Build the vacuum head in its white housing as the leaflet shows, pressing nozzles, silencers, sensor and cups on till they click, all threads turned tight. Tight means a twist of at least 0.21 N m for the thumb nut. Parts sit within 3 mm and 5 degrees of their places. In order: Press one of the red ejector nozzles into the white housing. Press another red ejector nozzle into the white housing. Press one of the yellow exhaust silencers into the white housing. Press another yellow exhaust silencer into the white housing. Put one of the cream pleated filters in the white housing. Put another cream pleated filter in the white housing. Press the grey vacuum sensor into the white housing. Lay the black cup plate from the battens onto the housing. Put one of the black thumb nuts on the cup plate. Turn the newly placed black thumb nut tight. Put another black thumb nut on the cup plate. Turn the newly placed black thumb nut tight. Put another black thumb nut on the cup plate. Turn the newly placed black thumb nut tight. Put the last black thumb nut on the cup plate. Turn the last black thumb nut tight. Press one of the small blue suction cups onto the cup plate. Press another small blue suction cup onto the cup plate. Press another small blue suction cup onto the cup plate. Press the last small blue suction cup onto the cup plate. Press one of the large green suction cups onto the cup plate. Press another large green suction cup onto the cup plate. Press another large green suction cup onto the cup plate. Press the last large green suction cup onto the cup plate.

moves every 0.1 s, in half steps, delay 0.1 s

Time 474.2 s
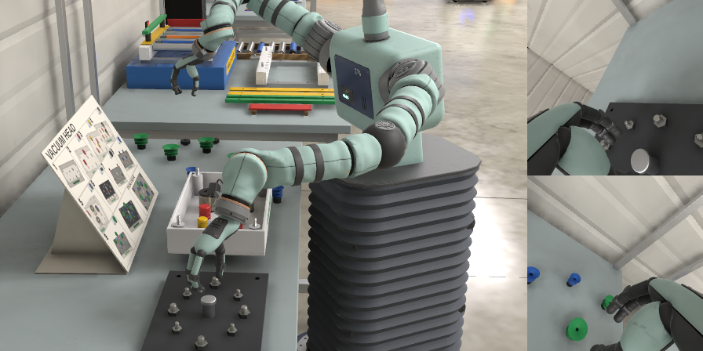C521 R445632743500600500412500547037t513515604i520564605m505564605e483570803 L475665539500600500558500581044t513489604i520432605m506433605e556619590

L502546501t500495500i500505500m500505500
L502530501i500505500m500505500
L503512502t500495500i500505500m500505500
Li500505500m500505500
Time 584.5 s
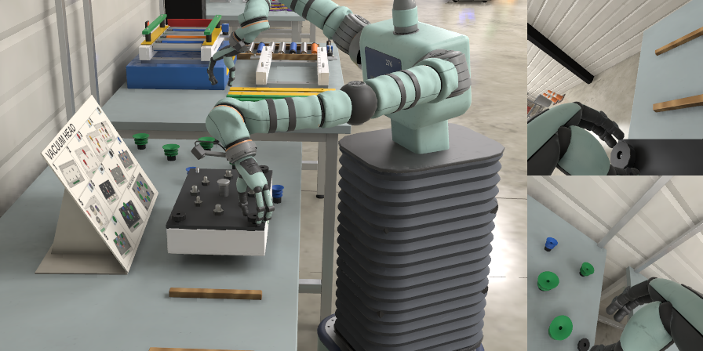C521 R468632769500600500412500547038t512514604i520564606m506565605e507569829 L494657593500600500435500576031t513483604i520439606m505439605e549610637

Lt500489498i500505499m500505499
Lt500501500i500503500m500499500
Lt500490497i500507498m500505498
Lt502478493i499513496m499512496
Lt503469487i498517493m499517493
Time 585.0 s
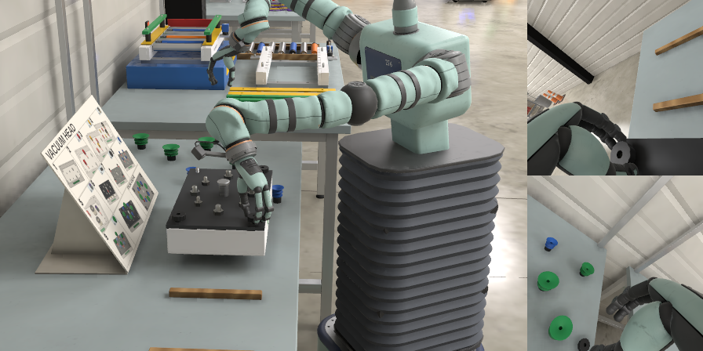C521 R468632769500600500412500547038t512514604i520564606m506565605e507569828 L494657593500600500435500576022t513478604i520445605m505442605e550610637

Lt502477492i498512496m500512496
L505496504500526500500t501478492m500511496
L505496504500562500500
L506496502502582501500t502476491i498513496m499512495e582498427
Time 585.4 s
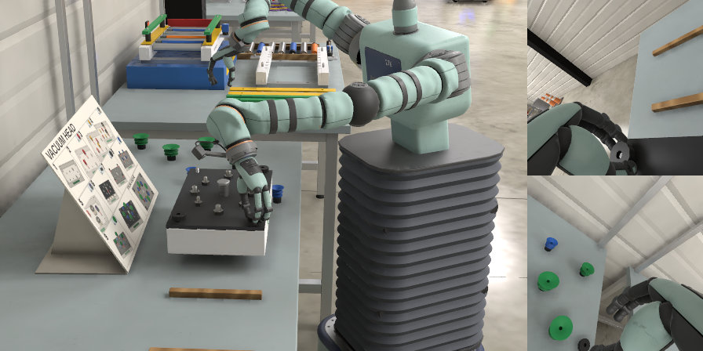C521 R468632769500600500412500547038t512514604i520564606m506565605e507569829 L494657593500600500447501585020t514477604i520445605m505443605e557610629

L506498502502594501500t502472489i497515495m500514494
L504498501502604501500t502469486i497516494m500515493
L504498501502608501500i497517494
L504498501500608500500
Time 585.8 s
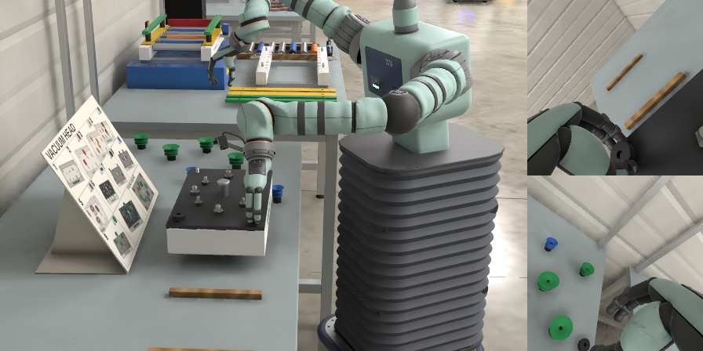C521 R468632769500600500412500547038t512514604i520564606m506565605e507569829 L494657594500600500517500598020t514477604i520445605m506443605e576610617

L506498499500606500500
L504498498503606500500
L504498498502608501500
L504498498502608501500
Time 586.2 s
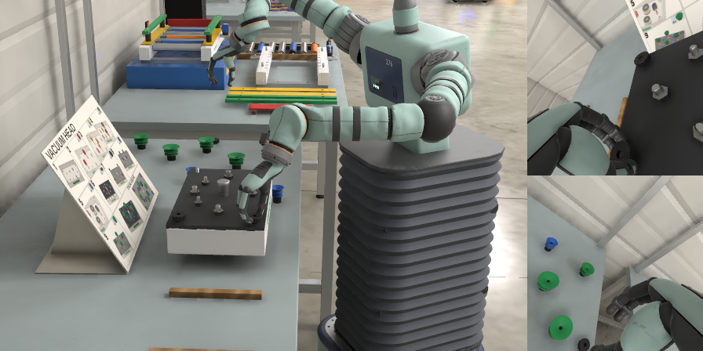C521 R468632769500600500412500547038t512514604i520564606m506565605e507569828 L494657594501600501583499555020t514477604i520445605m506443605e589612612

L502498497502606501500
L501496496500598503500
L500496497500576503500
L501496498502556501500
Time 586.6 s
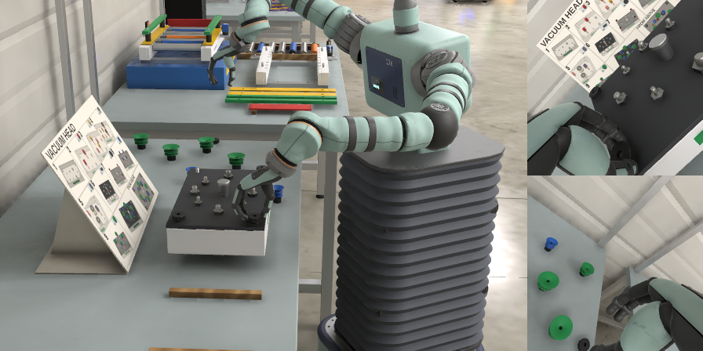C521 R468632769500600500412500547038t512514604i520564606m506565605e507569828 L495657594500600500599500483020t515477604i520445605m506444605e584617614

L501496498500548500500
L500496497500546500500
L498496499500546500500t499470486
L500496500500540500500
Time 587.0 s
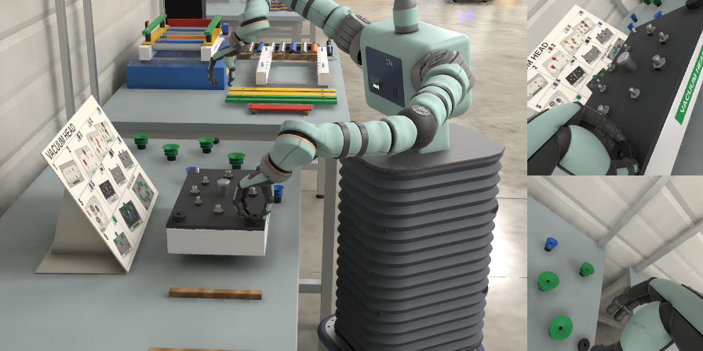C521 R468632769500600500412500547038t512514604i520564606m506565605e507569828 L495657594500600501586500448020t517477604i520445605m506444605e571616620

L502496501500522500500
Lt496470486i498518493
L502496501497502500500
hold
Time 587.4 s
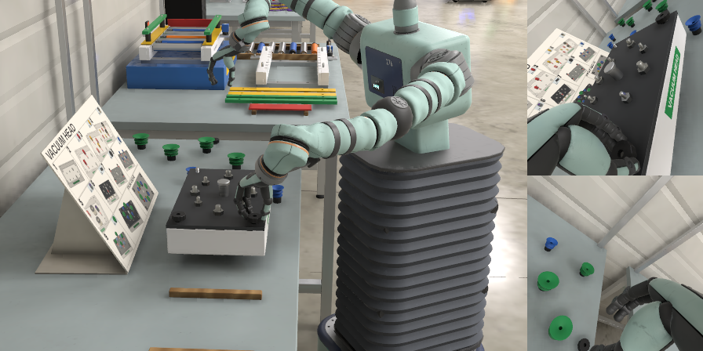C521 R468632769500600500412500547038t512514604i520564606m506565605e507569828 L495657593500600500577500437020t517477604i520445606m506444605e566614623

L502496501500500500500
hold
Lt495470487
Lt497479493i498511496m499510496
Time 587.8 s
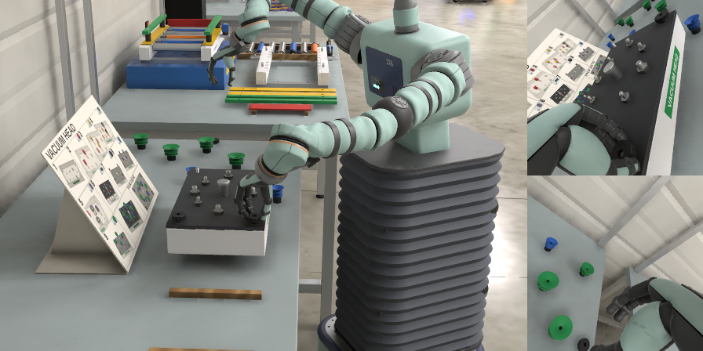C521 R468632769500600500412500547038t512514604i520564606m506565605e507569828 L495657593500600500577500436020t517477604i521445605m505444605e566614623

Lt499495499i499503499m500502499
Lt500501500i500499500m500499500
Lt500501500i500499500m500498500
Lt499501500i500498500m500498500
Lt499501500i500498500m500497500
Lt497506500i500493500m500493501
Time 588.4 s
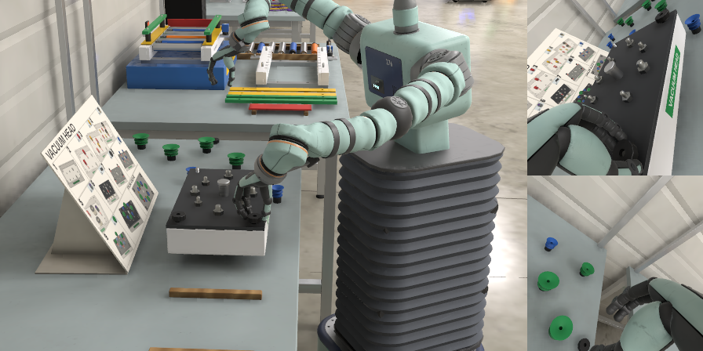C521 R468632769500600500412500547038t512514604i520564606m506565605e507569828 L494657593500600500577500436026t519480604i521442606m506441605e566614623

Lt495508500i499493500
Lt495507500m500496500
Lt497503500i499498500
Lt498500500
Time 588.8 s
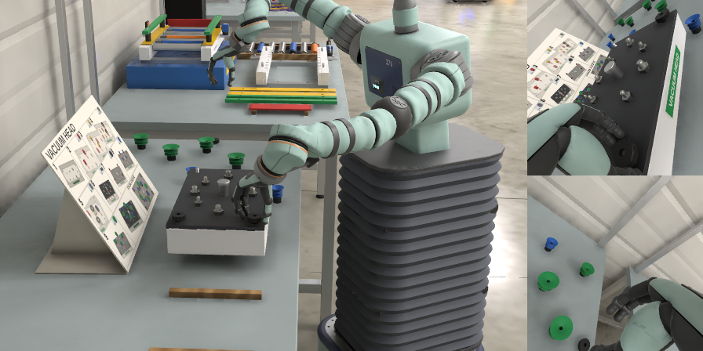C521 R468632769500600500412500547038t512514604i520564606m506565605e507569828 L494657593500600500577500436039t513487604i520435606m506435605e565614623

Lt499499500
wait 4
L505496506
hold
hold
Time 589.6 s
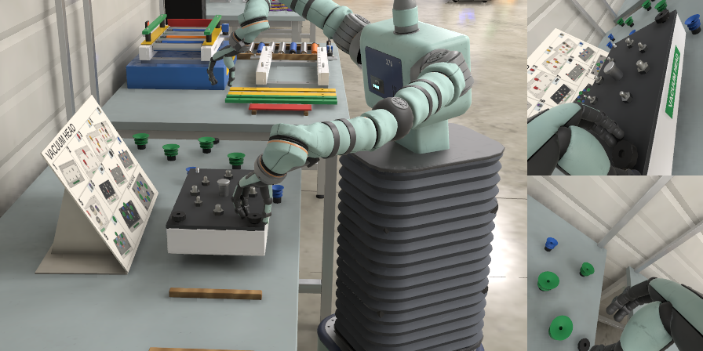C521 R468632769500600500412500547038t512514604i520564606m506565605e507569828 L494657593500600500577500436038t513486604i520435606m506435605e566614622

hold
Lt500498500i500501500
Lt500491499i499505499m500504499
L505496504500490500500t500498500i500502500m500501500
L504496501500462500500
L503496502500438500500t500503500e583514458
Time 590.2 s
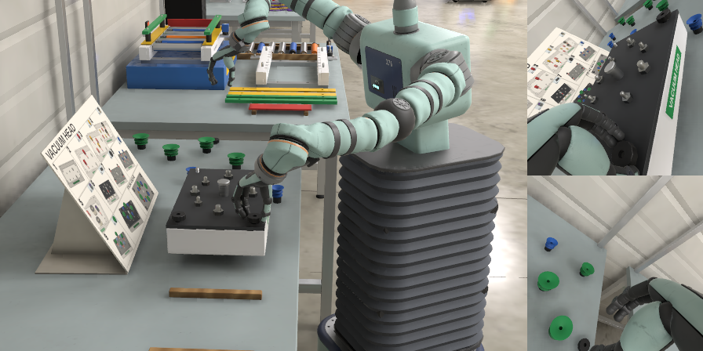C521 R468632769500600500412500547038t512514604i520564606m506565605e507569828 L494657593501600500582499442032t513482604i520438605m506437605e573616619

L505496504499424502500t500502500
L505498504500412503500
L502496504500406503500
L502496504500406503500
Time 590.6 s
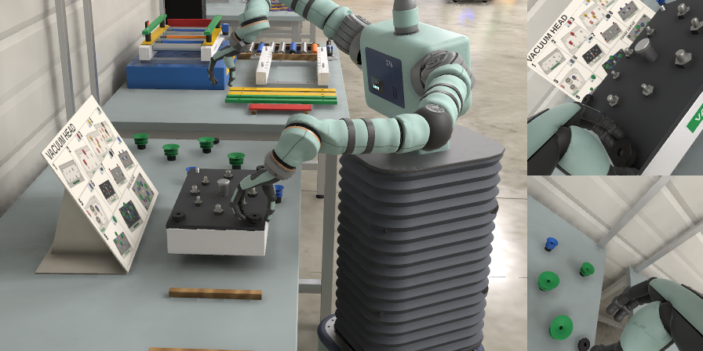C521 R468632769500600500412500547038t512514604i520564606m506565605e507570829 L495657593501600500600499500035t513484604i520437606m506437605e589613612

L500496503500406503500
L500496503500404503500
L500494503500404500500
L500494503500404500500
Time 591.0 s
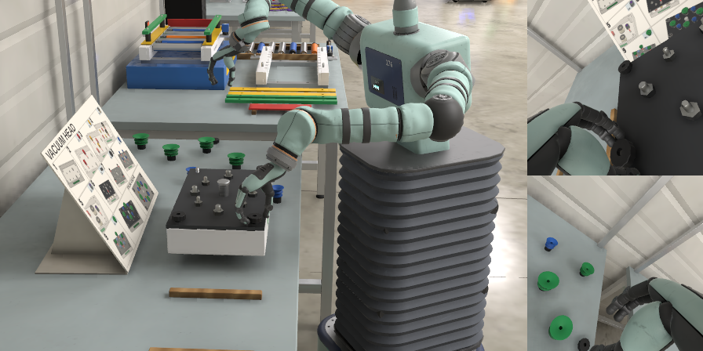C521 R468632769500600500412500547038t512514604i520564606m506565605e507570828 L495657594500600501575499566035t513484604i520437606m506437605e586609613

L500496503498404499500
L502496501498404499500
L500494503497430500500
L500494503498468499500
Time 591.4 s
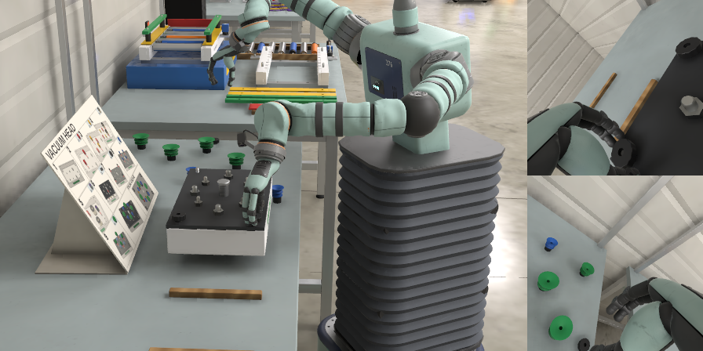C521 R468632769500600500412500547038t512514604i520564606m506565605e507570828 L495657594499600501516499599035t513485604i520437606m506437605e574609618

hold
Li500501500
Lt500494500i500506500m500506500
Lt500489500m500511500
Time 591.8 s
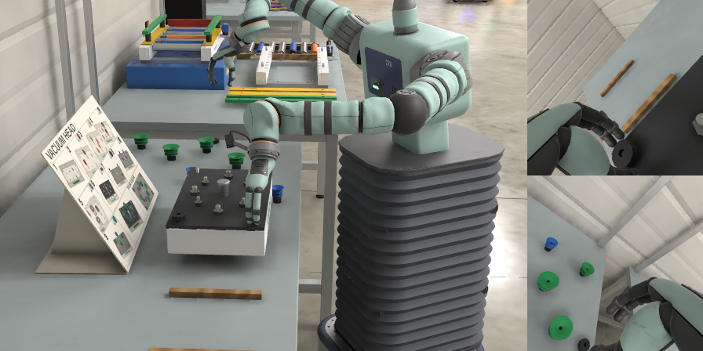C521 R468632769500600500412500547038t512514604i520564606m506565605e507569829 L495657594500600500508500600034t513484604i520438606m506437605e572609618

Li500506500
Lt500499500i500502500m500502500
Lt501489497i499508498m499505498
Lt503476491i498514496m499511495
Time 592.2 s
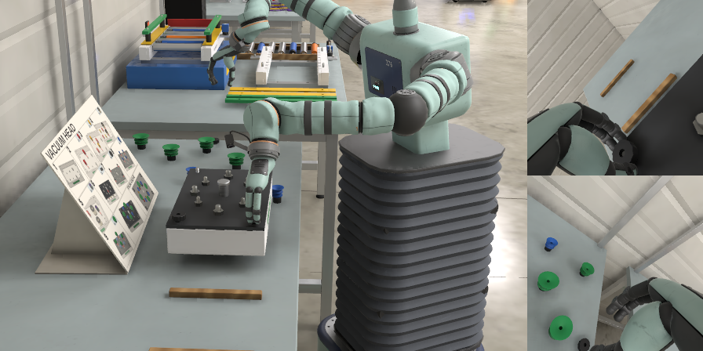C521 R468632769500600500412500547038t512514604i520564606m506565605e507570828 L495657594500600500508500600021t513477604i520443606m505444605e572609618

Lt504467485i497518493m499516492
Lt504469486
L502496501500514500500t503475490i498516495m500513495
L502496501500538500500t503477492i499514496m500512496
L502496501500552500500
L500496503500556500500t501474490i498517495m500513495
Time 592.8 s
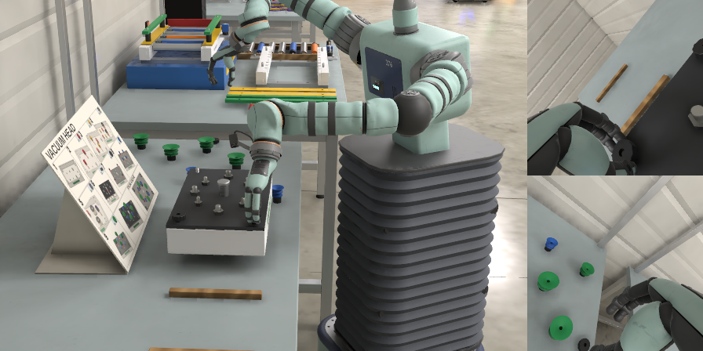C521 R468632769500600500412500547038t512514604i520564606m506565605e507570828 L495657594500600500526500597021t514477604i520443605m505445605e578610616

L500498503500556500500t500470487i498518494m500514494e538496486
L499498504502556501500t500468485i497520493m500515493
L499498504502556501500t498467485m500514493
L499498504500556500500t497468485i497520493
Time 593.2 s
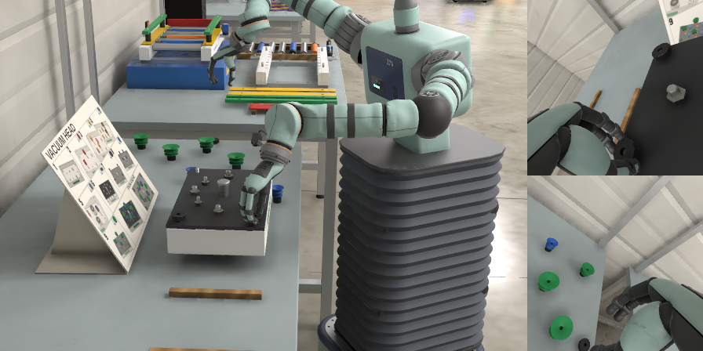C521 R468632768500600500412500547038t512514604i520564606m506565605e506569828 L495657593500600500563500577020t518477604i520443606m504446605e586609613

L498496506500542500500t495468486
L498496506502520501500
Lt492469486
Lt491469486
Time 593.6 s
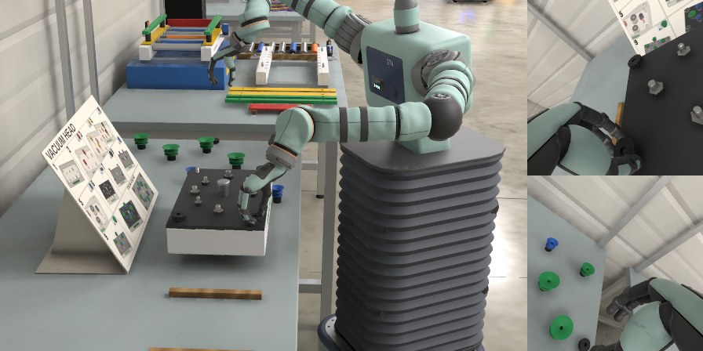C521 R468632768500600500412500547038t512514604i520564606m506565605e506569828 L495657593500600500580500560018t521476604i521443606m503447604e588610612

L497496508500502500500t490469486
L497496508500512500500
L498496509500530500500t489469485
L498496509502540501500
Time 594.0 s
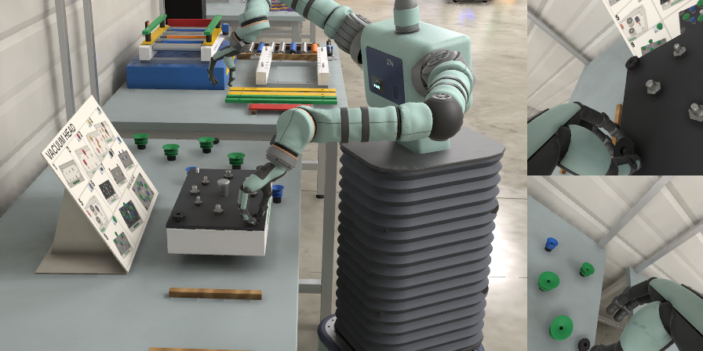C521 R468632768500600500412500547038t512514604i520564606m506565605e506569828 L495657593500600499585500552018t521476604i521443606m502447604e589610612

L498496509503542500500t487469485
L498496509501544498500
L498496509500544500500
L498496509502534501500t485469484i497521492m503513493
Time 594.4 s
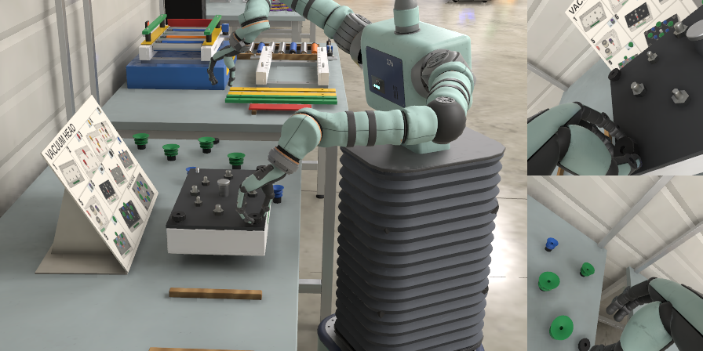C521 R468632768500600500412500547038t512514604i520564606m506565605e507569828 L495657593500600500597500525017t521475604i521442606m502448604e590611612

hold
L499496512
Lm502512494
hold
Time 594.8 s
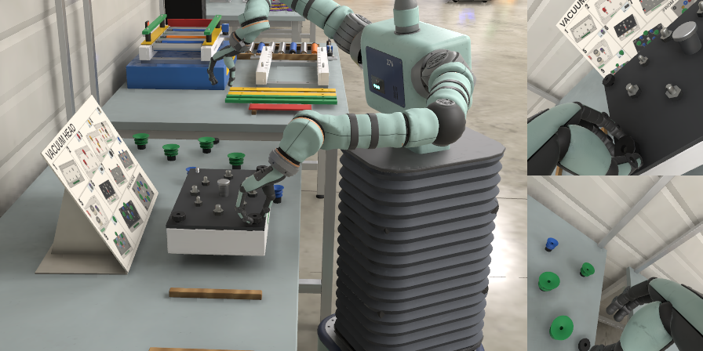C521 R468632768500600500412499547038t512514604i520564606m506565605e507569828 L495657592499600500598501519018t523476604i522442606m503448604e590612612

L499496514501480498500
L499496514501438498500t486470486i496520493m502511494
L499498512503414500500t493484495i498509497m501506497
L498498509502406501500t504499500i500499500m500502500
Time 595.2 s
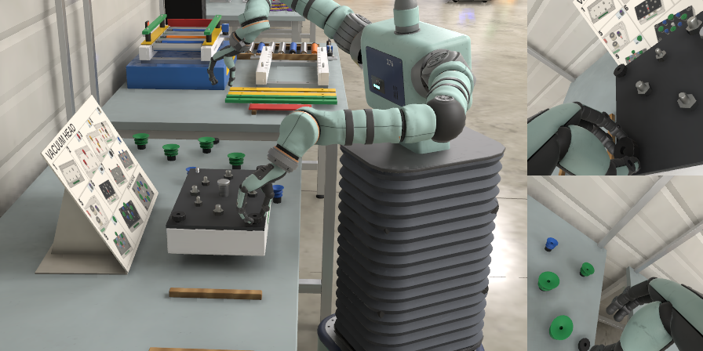C521 R468632769500600500412500547038t512514604i520564606m506565605e507569829 L495657593500600500583500556020t515476604i522443606m504445605e589609612

L499496504502428501500t507500499i500498500m499502499
L500496503500468500500t509501499i500497500m499502499
L503498502500492500500t505500499i500497500m499501499
L504496501t502503500i500496500m500500499
